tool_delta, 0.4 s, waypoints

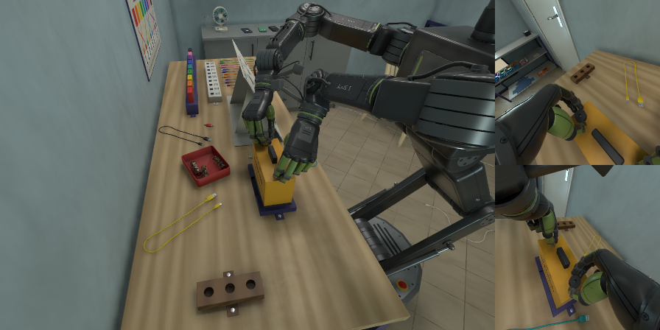R 56 426 592, 25 95 -21, -63 -1 -78, 22, tips 15 28 124, 24 64 126, 7 65 126, -10 40 66, -21 39 60. L 83 427 457, -29 96 6, 19 0 98, 23, tips 15 -28 124, 23 -65 126, 6 -68 125, -10 -40 66, -22 -39 60. Base. Camera 566, 0 67 74, 100 0 0

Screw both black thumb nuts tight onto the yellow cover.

R499500501497500511481t504534485i497482493m499483491r500500497l501500497 L500500500489500537481t501491498i499505499m500507498r500500497l500500497 B500500500
